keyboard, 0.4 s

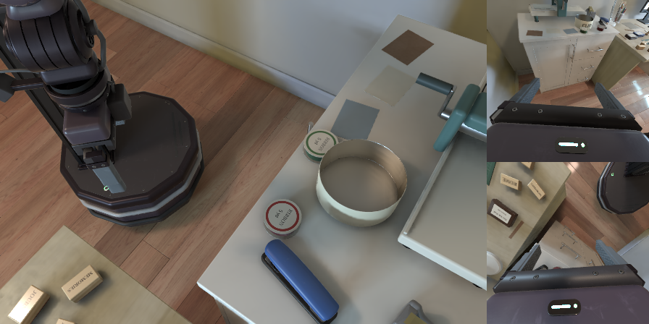R -212 471 332, 0 100 0, -17 0 99, 110. L -115 504 1022, 45 49 -75, -85 -3 -53, 110. Camera 660, -5 84 54, 100 6 0

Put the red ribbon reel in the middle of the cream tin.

R> f38 w1 L> f38
